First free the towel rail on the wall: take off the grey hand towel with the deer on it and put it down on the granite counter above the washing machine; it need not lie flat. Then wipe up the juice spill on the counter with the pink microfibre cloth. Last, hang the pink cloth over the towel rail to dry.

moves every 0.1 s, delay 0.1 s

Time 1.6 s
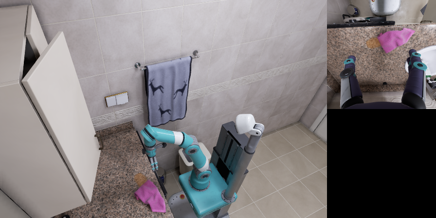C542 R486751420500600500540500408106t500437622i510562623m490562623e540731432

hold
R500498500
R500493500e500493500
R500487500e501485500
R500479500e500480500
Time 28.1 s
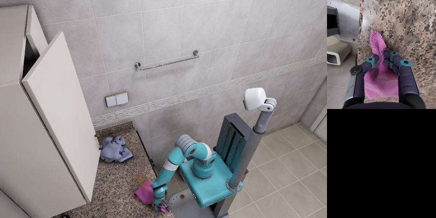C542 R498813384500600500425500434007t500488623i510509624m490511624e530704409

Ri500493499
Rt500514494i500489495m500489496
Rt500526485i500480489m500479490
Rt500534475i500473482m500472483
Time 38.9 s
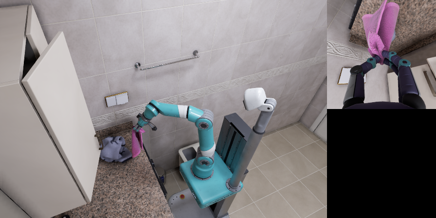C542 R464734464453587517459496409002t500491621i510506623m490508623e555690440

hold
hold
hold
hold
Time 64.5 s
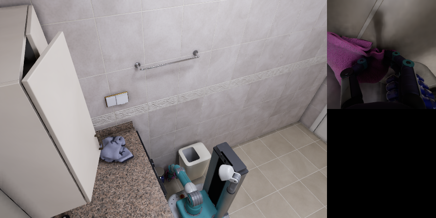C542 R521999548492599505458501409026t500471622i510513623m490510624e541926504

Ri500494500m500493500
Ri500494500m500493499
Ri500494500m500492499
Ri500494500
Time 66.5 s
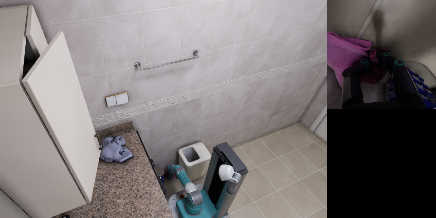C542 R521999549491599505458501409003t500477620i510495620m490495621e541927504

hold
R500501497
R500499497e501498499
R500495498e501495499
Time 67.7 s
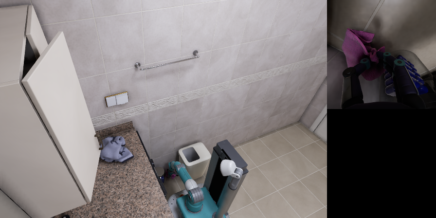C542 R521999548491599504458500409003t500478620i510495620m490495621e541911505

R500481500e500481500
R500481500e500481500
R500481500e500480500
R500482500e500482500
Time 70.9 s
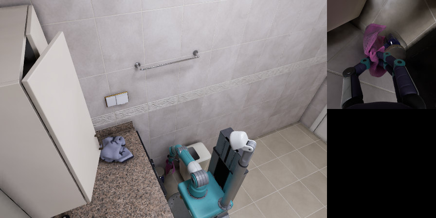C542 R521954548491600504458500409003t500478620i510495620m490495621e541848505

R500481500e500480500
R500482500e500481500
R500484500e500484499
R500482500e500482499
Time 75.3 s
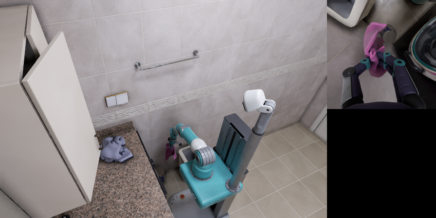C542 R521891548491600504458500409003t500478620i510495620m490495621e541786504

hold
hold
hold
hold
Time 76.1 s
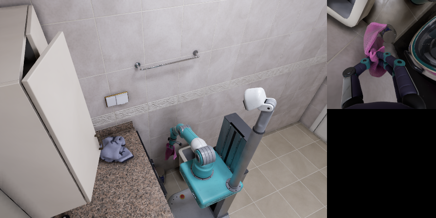C542 R521891548491600504458500409003t500478620i510495620m490495621e541786504

hold
hold
hold
hold
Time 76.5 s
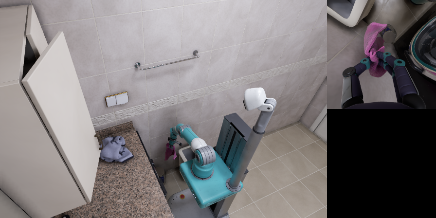C542 R521891548491600504458500409003t500478620i510495620m490495621e541786504

R500487498501503500500
R500472495501507501500
R501457493500510501500
R502449491500513501500
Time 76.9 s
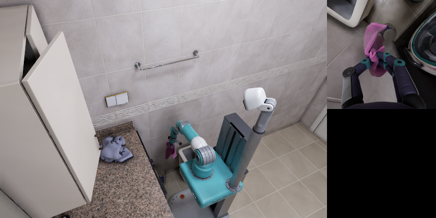C542 R521881546490599506451500413003t500478620i510495620m490495621e540772507

R502444490500514500500
R502443490500515500500
R502443490500515500500
R502443491500515501500
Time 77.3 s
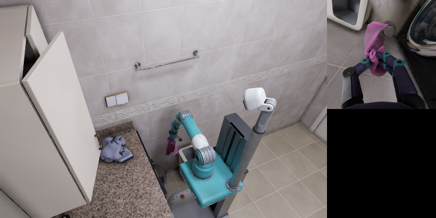C542 R522858542491599509434501425002t500478620i510495620m490495621e539746505

R502443491500515501500
R501442491501515501500
R501442491501513501500
R501443491502512502500
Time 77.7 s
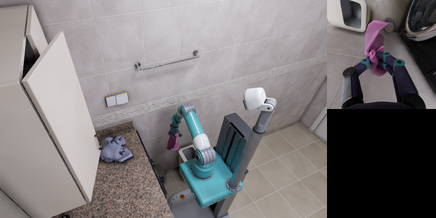C542 R523835539491599513420501439002t500478620i510494620m490495621e542725496

R502443492503511502500
R502443493504510502500
R502443494505509503500
R501443494506508504500
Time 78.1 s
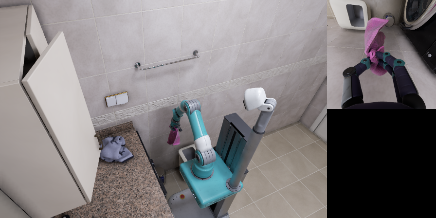C542 R523811536490597520413501451002t500479620i510494620m490495621e547708483

R501443494507506504500
R501443494508505504500
R501443495509504505500
R501443496510503505500
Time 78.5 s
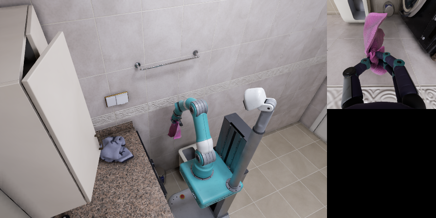C542 R524787534485594532409500458001t500479620i510494620m490495621e553696466

R502444497512502505500
R501443497513501506500
R501444497513501506500
R501443498513500506500
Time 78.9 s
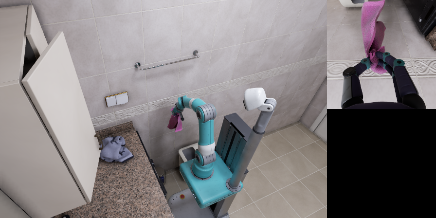C542 R524764533479585548408500460001t500479620i510494620m490495621e560690449

R501444498514500506500
R501444498514500506500
R501443497514500506500
R501443497514500506500
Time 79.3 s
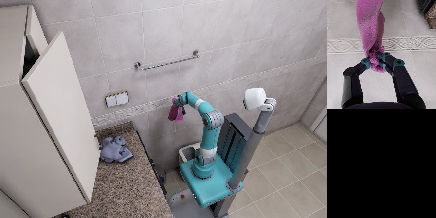C542 R525743532473574562408500460001t500479620i510494620m490495621e565689439

R501443498514500506500
R501444498514500506500
R501444499514500506500
R501444499515500506500
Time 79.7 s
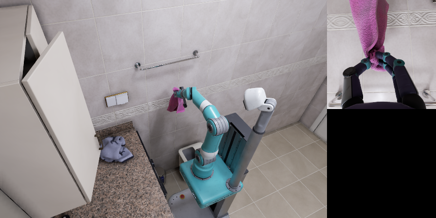C542 R525720531467558575408500460001t500479620i510494620m490495621e569690429

R500444500515500507500
R499444500515500507500
R499444501515500507500
R499444502516500507500
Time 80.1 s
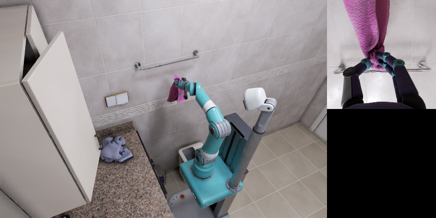C542 R525693531462535586408500460001t500479620i510494620m490495621e571690425

R499444503516500507500
R499444503516500507500
R498444504517500507500
R498444505518500507500
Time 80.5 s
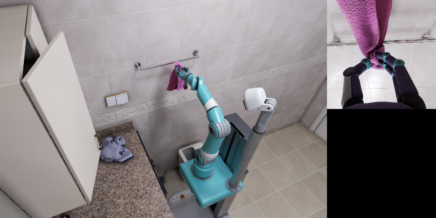C542 R524672532460515590408500460001t500479620i510494620m490495621e571690425

R498444505518500508500
R497445506518500508500
R497445506518500508500
R497445507519500508500
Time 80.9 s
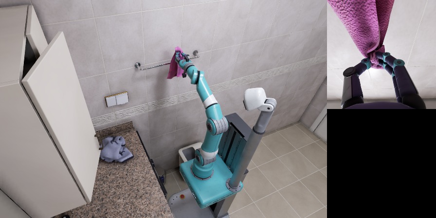C542 R523646535460485591408500460001t500479620i510494620m490495621e568689433

R497445507519500508500
R497444508519500508500
R496444508518500508500
R495448511517500508500
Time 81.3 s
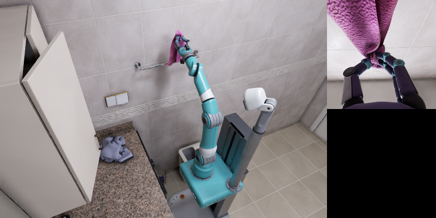C542 R522622538463459584408500460000t500479620i510494619m490495621e562690445

R489468523514500506500
R484491537510500504500
R480513545
R480526546501500501500
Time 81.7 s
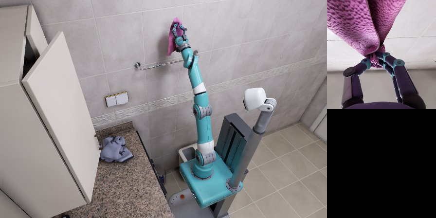C542 R517616550466446577408500460000t500480620i510494619m490494621e553697467

R481533541497500499500
R484537536494500497500
R490536524489500495500
R496534511485500493500
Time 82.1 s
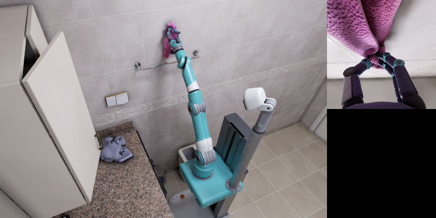C542 R511630564464454581408500460000t500480620i510494619m490494621e550700473

R498533503482500492500
R498536504481500492500
R498537504481500492500
R499537503482500493500
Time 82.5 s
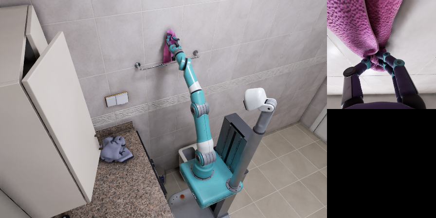C542 R511643564461478589408500460000t500480620i510494620m490494621e553696466

R498525503488500495500
R498512503
hold
hold
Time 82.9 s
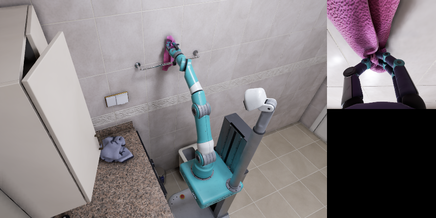C542 R511650564460489591408500460000t500480620i510494620m490494621e554695465

hold
Ri500480486
R498505503497500499500
R498512503494500498500
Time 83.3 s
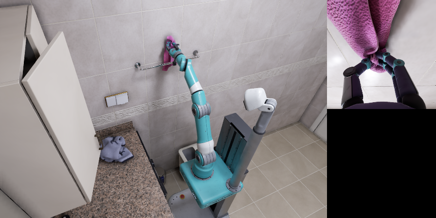C542 R511650564460489591408500460000t500480620i510494620m490494621e554695465

R498516503493500498500
R499512503
R499505503498499499500
hold
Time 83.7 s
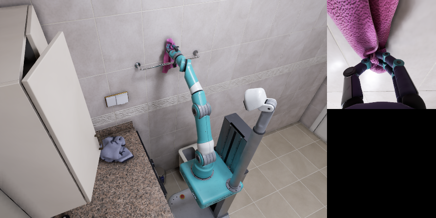C542 R511654564460496592408500460000t500480620i510494620m490494621e554695464

R498502503
R498502503
hold
hold
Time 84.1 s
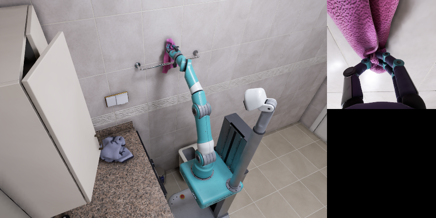C542 R511654564460496592408500460000t500480620i510494620m490494621e554695464

hold
hold
R502503494498500499500
R507505484497500499500
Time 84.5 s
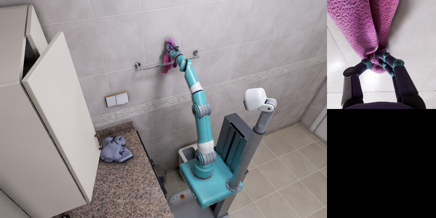C542 R511655564460497592408500460000t500480620i510494620m490494621e555695463

R512507473495500498500
R515509465494500498500
R516515463492500497500
R515521466491500496500
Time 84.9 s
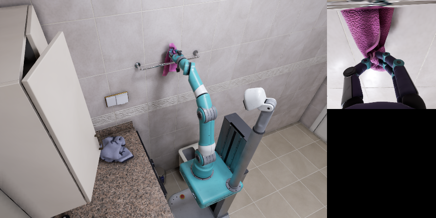C542 R516659551460505592408500460000t500480620i510494620m490494621e561690447

R513526471491500496500
R510530475491500496500
R507534481490500496500
R505536488490500495500t500530484
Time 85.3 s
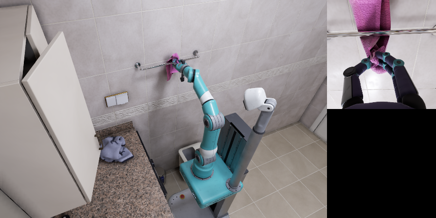C542 R521671540461518590408500460000t500480620i510494620m490494621e567689435

R502536496490500496500
R500535502491500496500
R497532508492500497500
R495529512494500497500
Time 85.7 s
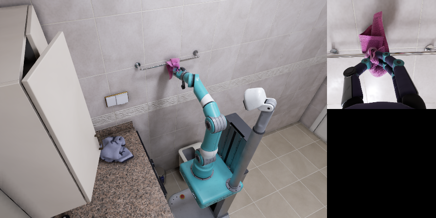C542 R521686540462531587408500460000t500480620i510494620m490494621e567689434

R493526514494500498500
R493525515495500498500
R494521514496500498500t500530484
R495517512496500498500
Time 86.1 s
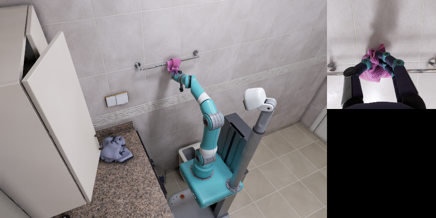C542 R518696546463538585408500460000t500480620i510494621m490494621e565689439

R497509507
hold
R500500500
R500500499
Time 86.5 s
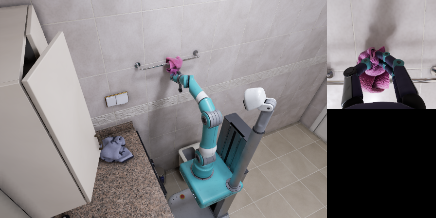C542 R518698548463540584408500460000t500480620i510494621m490494621e564689441

hold
hold
hold
hold
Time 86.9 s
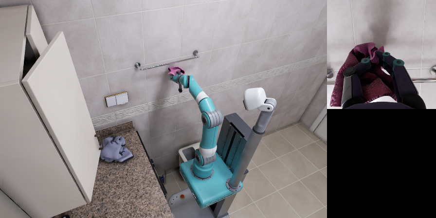C542 R518698548463540584408500460000t500480620i510494621m490494621e564689441

hold
hold
hold
hold
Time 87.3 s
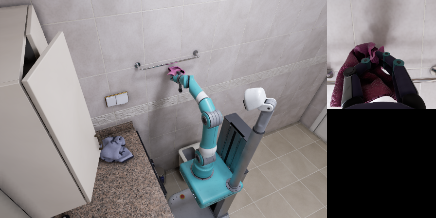C542 R518698548463540584408500460000t500480620i510494621m490494621e564689441

hold
hold
R500503491497499498500
R501506480493498497500
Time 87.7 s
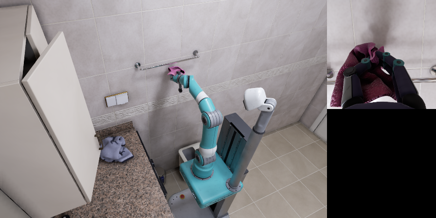C542 R518699547463542583409500459000t500480620i510494621m490494621e564689441

R501510467489497495500
R500513460487496493500
R496515456485494491500
R492516455484493491500
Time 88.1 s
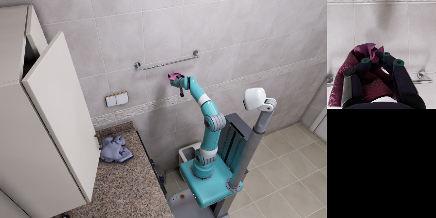C542 R517704531463558573411501454000t500480620i510495621m490494621e567689434

R486516456484493491500i500479484
R480517459484492490500
R475517462485491489500
R471517464486490489500
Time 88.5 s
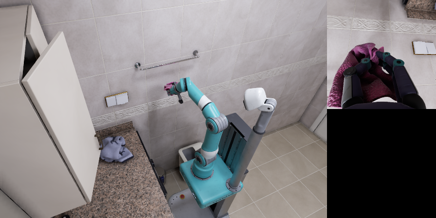C542 R510711514466576555417502444000t500480620i510495621m490494620e568689434

R469517465486490490500m500480485
R468517465486490490500
R466518464486491490500
R465519462486491490500
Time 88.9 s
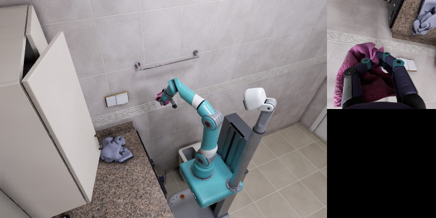C542 R498719499472589535425503434000t500481620i510495621m490494620e562689440

R464521461487493490500
R464522460488494491500
R465522460489497492500
R465522460490499493500
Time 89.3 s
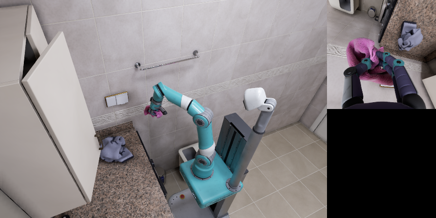C542 R484727483482597518431501428000t500481620i510495621m490493620e551691445

R465523460491501494500
R466524460492502495500
R467525460494504495500
R467525460495505496500
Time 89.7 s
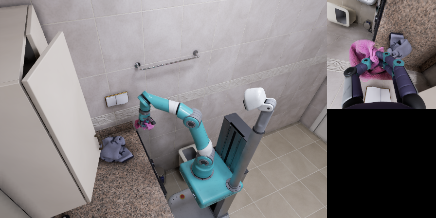C542 R472736468490599509429499430000t500481620i510494621m490493620e541694445

R467525460495506496500
R468524460495507497500
R470523463496507497500
R473521466497507497500
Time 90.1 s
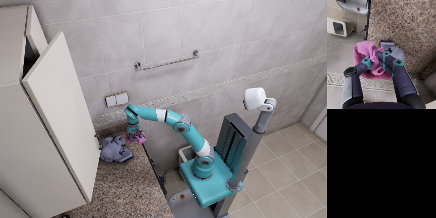C542 R457747450497600503422500437000t500481620i510494621m490494620e523703441

R479517474497505498500
R485511483498503499500
R492505491
R497502496499501500500
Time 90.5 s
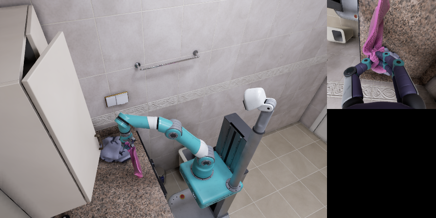C542 R451752441500600501419500441000t500481620i510494621m490494620e515709439

R499501499
hold
hold
hold
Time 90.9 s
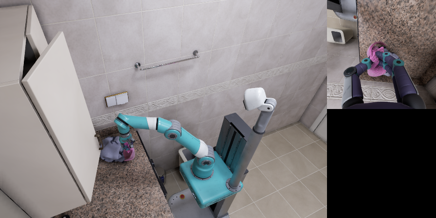C542 R450752441500600500419500442000t500481620i510494621m490494620e515709439

hold
hold
hold
hold
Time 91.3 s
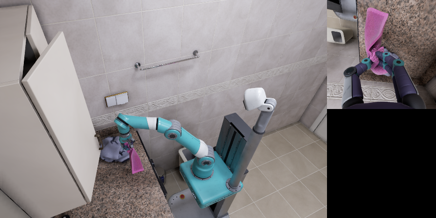C542 R450752441500600500419500442000t500481620i510494621m490494620e515709439

hold
hold
hold
hold
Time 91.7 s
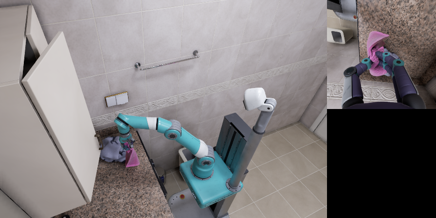C542 R450752441500600500419500442000t500481620i510494621m490494620e515709439

hold
hold
hold
hold
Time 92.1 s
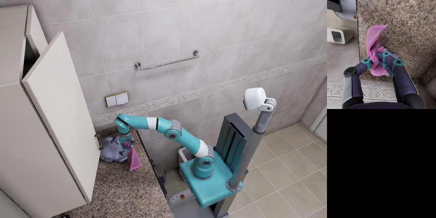C542 R450752441500600500419500442000t500481620i510494621m490494620e515709439

hold
hold
hold
hold
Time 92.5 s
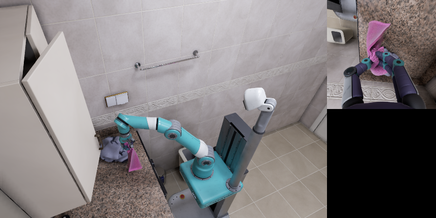C542 R450752441500600500419500442000t500481620i510494621m490494620e515709439

hold
hold
hold
hold
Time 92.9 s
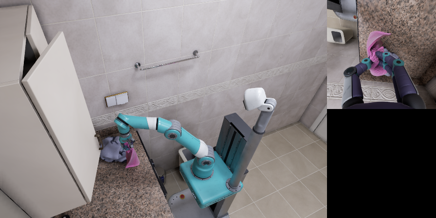C542 R450752441500600500419500442000t500481620i510494621m490494620e515709439

hold
hold
hold
hold
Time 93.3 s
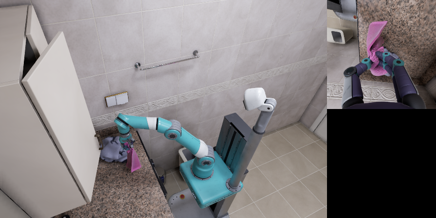C542 R450752441500600500419500442000t500481620i510494621m490494620e515709439

hold
hold
hold
hold
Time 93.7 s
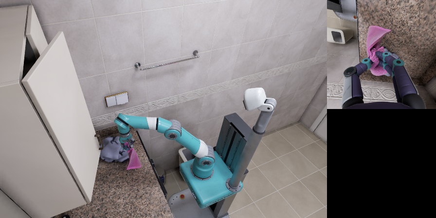C542 R450752441500600500419500442000t500481620i510494621m490494620e515709439

hold
hold
hold
hold
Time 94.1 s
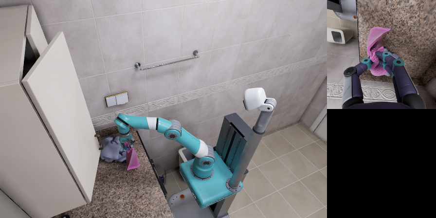C542 R450752441500600500419500442000t500481620i510494621m490494620e515709439

hold
hold
hold
hold
